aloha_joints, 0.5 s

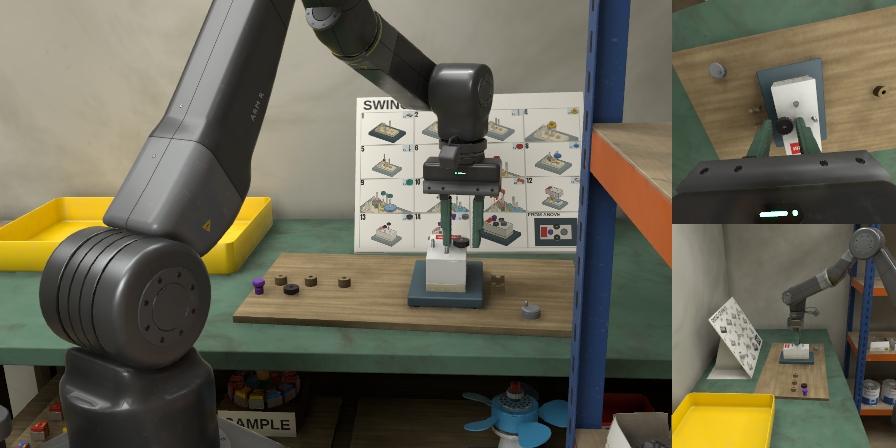R joints -4 47 70 0 63 161, 642 -23 97, 0 0 -100, -39 92 0, 33. Torso joints 440. Base. Camera -322 -582 467, 73 61 -30, 63 -77 -4
[-0.072, 0.820, 1.226, 0.004, 1.097, 2.811, 0.30, 0.440, 0.000, 0.000, 0.000]

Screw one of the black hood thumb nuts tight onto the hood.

[-0.071, 0.819, 1.227, 0.004, 1.098, 2.924, 0.27, 0.440, 0.000, 0.000, 0.000]
